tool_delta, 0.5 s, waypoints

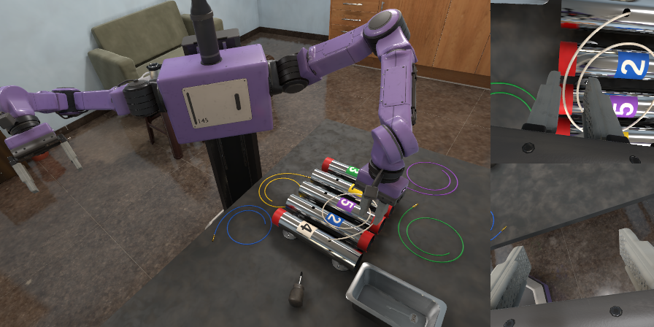R -517 428 520, 45 71 -55, -77 0 -64, 94. L 227 602 464, -11 99 -9, -67 0 74, 26. Base. Camera 737, -9 65 75, 99 13 0

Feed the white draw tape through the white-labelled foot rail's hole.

R500500500 L491494534501498499474 B500500500
